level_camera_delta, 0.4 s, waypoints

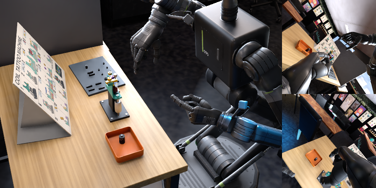R 19 671 1002, -2 100 -2, -73 -3 -68, 49, tips 15 3 124, 15 91 125, 6 43 74, -10 40 66, -22 39 59. L 168 802 1008, -42 -14 90, 90 2 43, 0, tips 33 -78 95, 29 -110 121, 6 -40 64, -10 -38 59, -22 -38 54. Base. Camera 1798, 0 62 78, 100 0 0

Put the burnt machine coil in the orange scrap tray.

R499501500500500500499t500500500i500500500m500500500r500501500l500499499 L500500500500500500500t500500501i500500500m500500500r500501500l500500500 B500500500
